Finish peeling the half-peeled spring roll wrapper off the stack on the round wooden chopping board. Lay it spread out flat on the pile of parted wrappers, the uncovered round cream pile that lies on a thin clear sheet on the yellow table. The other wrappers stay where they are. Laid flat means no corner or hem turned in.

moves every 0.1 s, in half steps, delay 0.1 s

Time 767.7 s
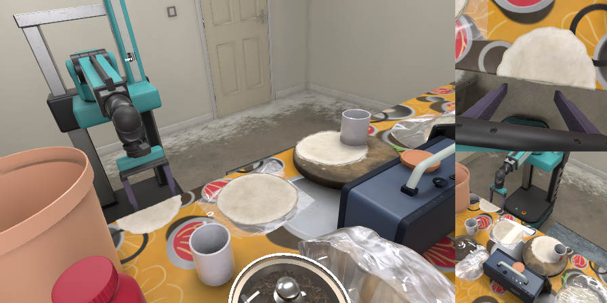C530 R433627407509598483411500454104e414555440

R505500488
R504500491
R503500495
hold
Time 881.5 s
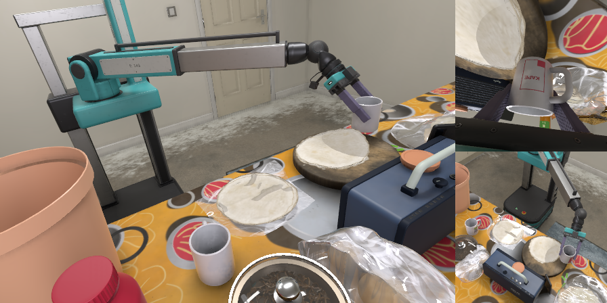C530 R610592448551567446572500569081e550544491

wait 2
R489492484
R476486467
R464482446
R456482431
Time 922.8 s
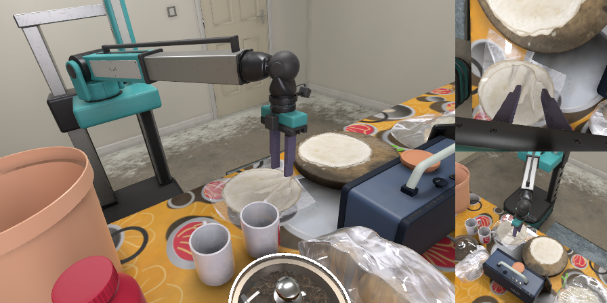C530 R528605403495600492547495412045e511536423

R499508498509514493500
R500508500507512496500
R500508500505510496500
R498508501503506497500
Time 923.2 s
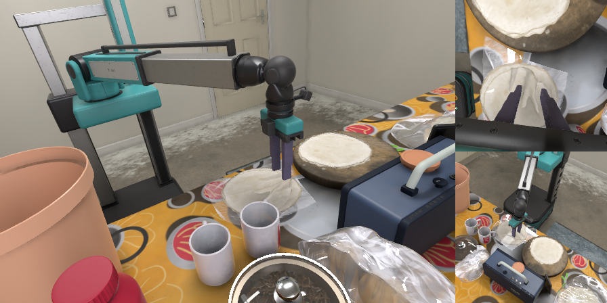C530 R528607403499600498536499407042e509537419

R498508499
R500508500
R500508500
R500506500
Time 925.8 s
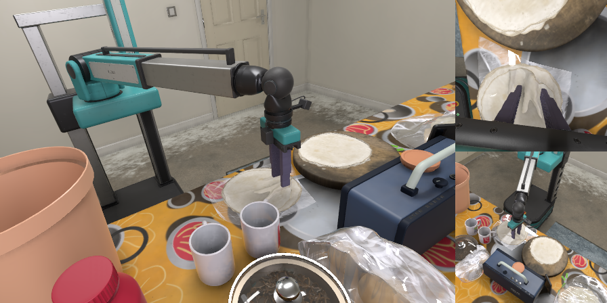C530 R527613403500600500532500405042e507542418

R498522499
R499518498
R499514498
hold
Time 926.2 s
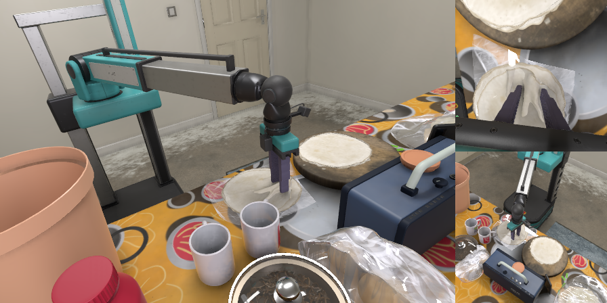C530 R526618403500600500531500405042e507546418

R500502500
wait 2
R500502500
R500508500
R500512500
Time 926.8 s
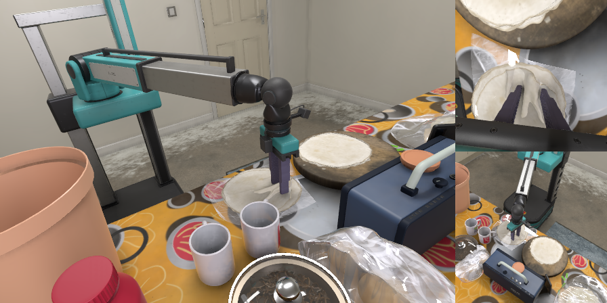C530 R526619403500600500531500405042e507547418

R500514500
R500518500
R500522500
R500524500
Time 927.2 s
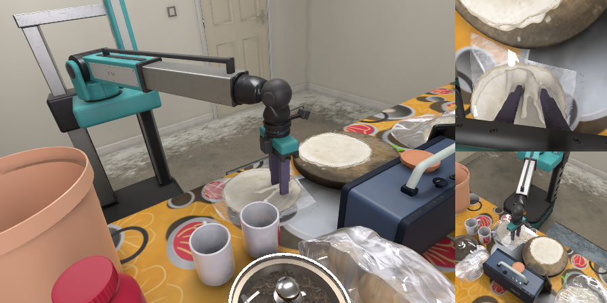C530 R526619403500600500531500405042e507548418

hold
R500526500
hold
R500526500501500502504
R501528498
R501528496500500500508
R503526495
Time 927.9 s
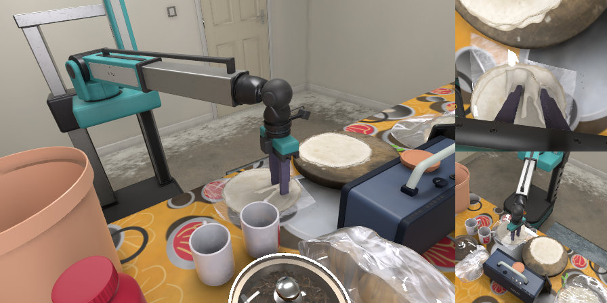C530 R526619403500600500531500405042e507548418

R502528493500500500512
R503528495
hold
hold
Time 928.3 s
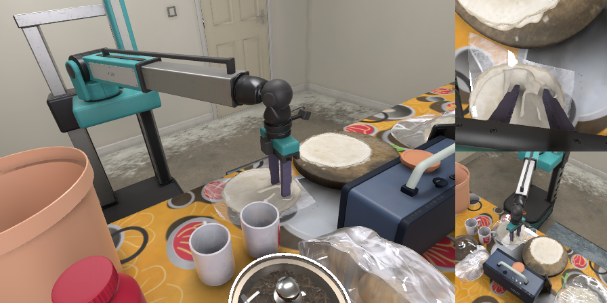C530 R526619402500600500531500405052e507548417

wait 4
R501504498
R501500498501498502500
R503492497500486500500
R502478501499472498492
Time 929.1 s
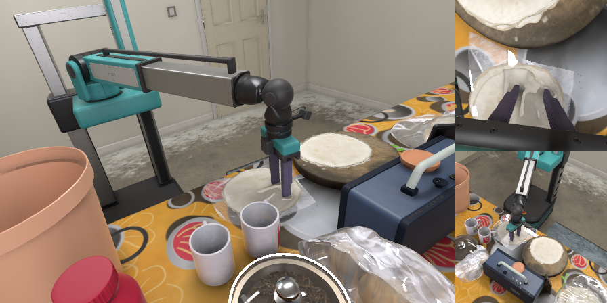C530 R527619401500600500531500405053e507548417

R504478501499464498500
R504486501498462501480
R504492501498462501500
R504494501499462498468
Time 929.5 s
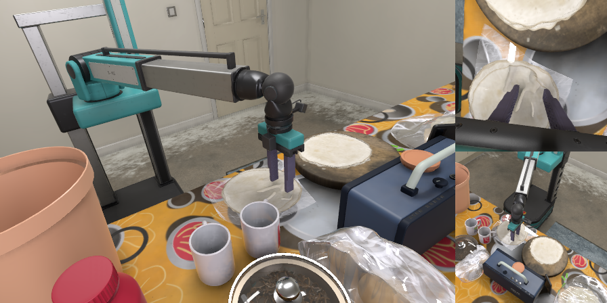C530 R527615402500600500552500415054e508544417

R504496501499462498500
R504496501499462498493
R505498503499462498500
R502500501499462498500
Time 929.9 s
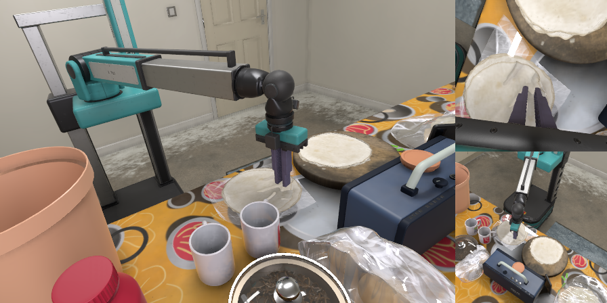C530 R528614402501600499574499432015e508544418

R502502501498462501500
R504502501498464501500
R502500501500478500500
hold
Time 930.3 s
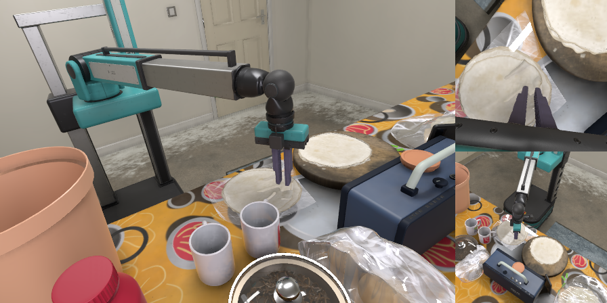C530 R529614402502600499589498455015e508544418

R500500500
hold
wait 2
R500508500
R498518501
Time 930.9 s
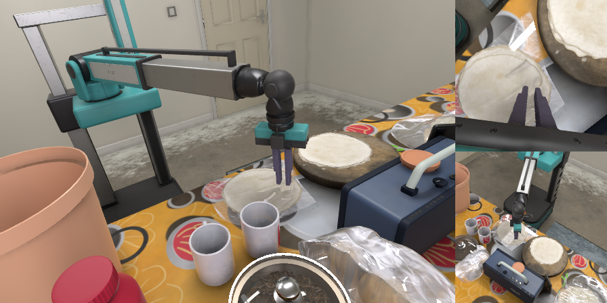C530 R529614402502600499591498458015e508544418

R498520501
R500516500
R500510500
R500504500500500500497
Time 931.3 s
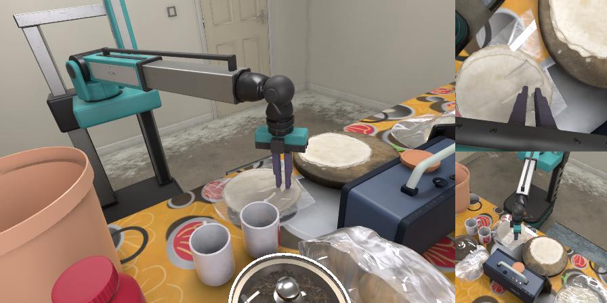C530 R529618402502600499591498458015e508547418

R500500500500500500509
hold
hold
hold
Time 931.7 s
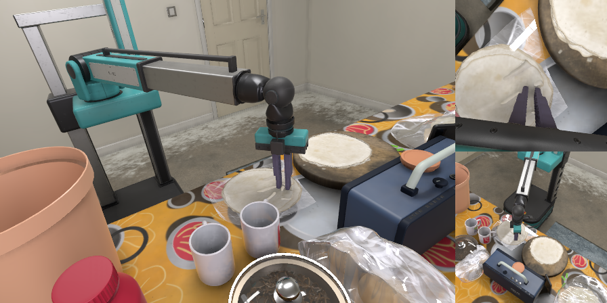C530 R529618402502600499591498458012e508547418

hold
hold
R500504500
R500508500
R500512500
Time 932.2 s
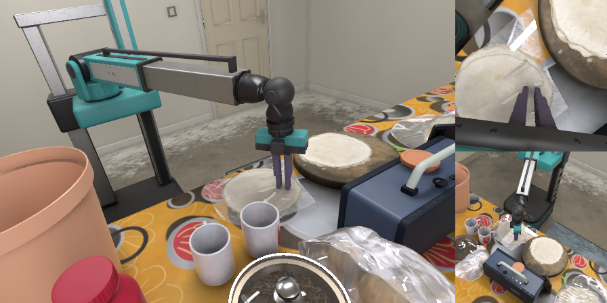C530 R529619402502600499591498458014e508547418

R500514500
R500518500
R500522500
R500524500
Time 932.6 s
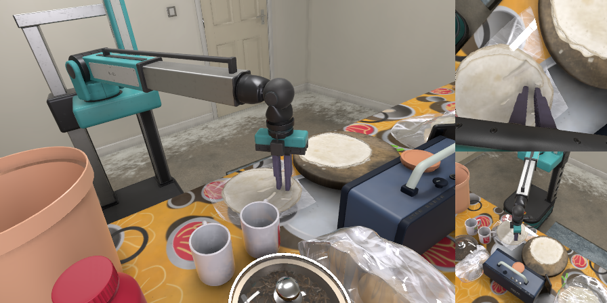C530 R529619402502600499591498458014e508548418

R500526500
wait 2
R502528499500500500505
R503528497
R505528496500500500510
R507528496
R504528499500500500506
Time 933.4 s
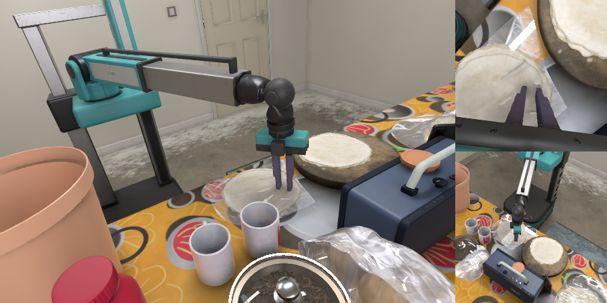C530 R530619402502600499591497458023e509548418

R505528496
R506528498500500500506
R507528496
R506528498502500499505
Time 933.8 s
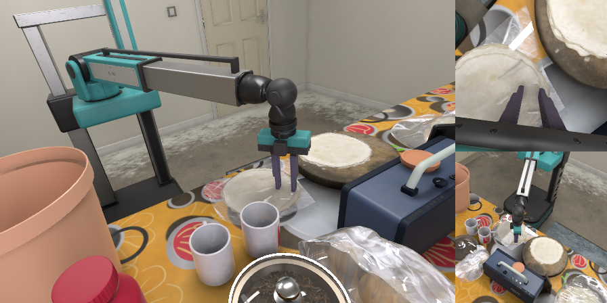C530 R531619402502600499591498458033e510548417

R508528498
R506528498499498498506
R507528496
R507528496499500498505
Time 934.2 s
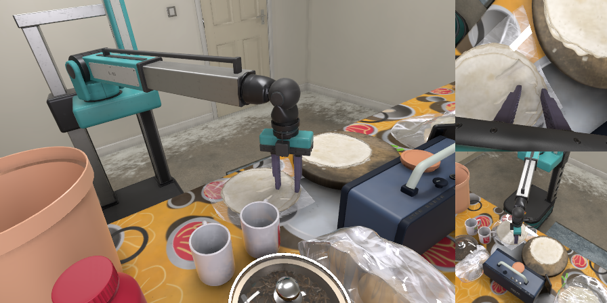C530 R532619401501600499591499458043e511548417

R507528496
R506528498
R506528498
hold
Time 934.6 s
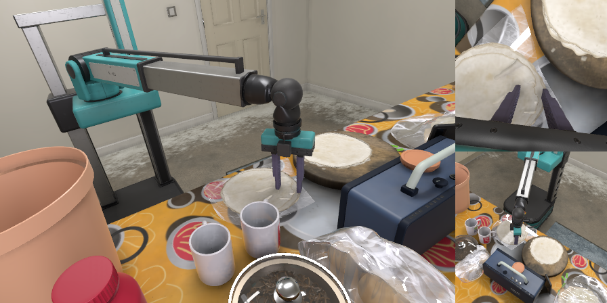C530 R532619401500600500591500458048e512548416

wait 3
R503504497499500498500
R504504499499500496500
R504506499
hold
